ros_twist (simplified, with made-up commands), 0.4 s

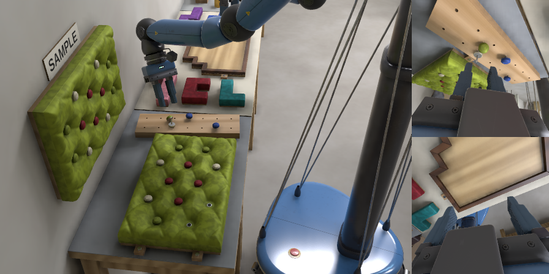R 506 -259 185, 0 0 -100, 0 -100 0, 94. L 530 220 97, -38 32 -87, -57 -82 -5, 30. Base. Camera -65 1231 886, 33 -71 -63, -92 -40 -3

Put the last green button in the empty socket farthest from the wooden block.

right_twist: {linear: {x: 0.001, y: 0.000, z: -0.059}, angular: {x: 0.00, y: 0.00, z: 0.00}}
right_gripper: {position: 0.094}
left_twist: {linear: {x: 0.001, y: 0.000, z: -0.059}, angular: {x: 0.00, y: 0.00, z: 0.00}}
left_gripper: {position: 0.030}
cmd_vel: {linear: {x: 0.000, y: 0.000}, angular: {z: 0.000}}
